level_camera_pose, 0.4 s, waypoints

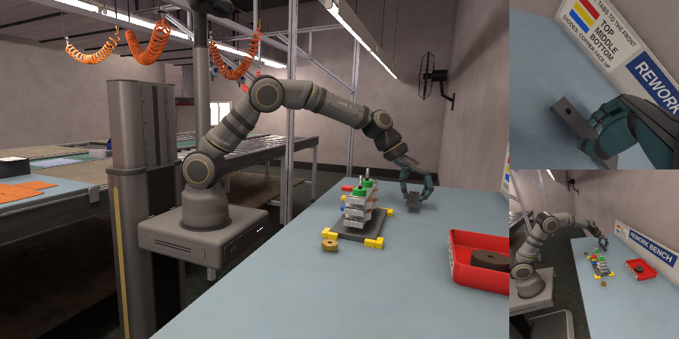R 429 228 821, 0 100 0, 88 0 -48, 21, tips 13 23 104, 18 56 105, 3 56 105. Base. Camera 258, 0 19 98, 100 0 0
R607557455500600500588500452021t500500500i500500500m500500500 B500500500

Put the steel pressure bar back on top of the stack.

R581530436500600500588500453006t502520494i499487496m500493498
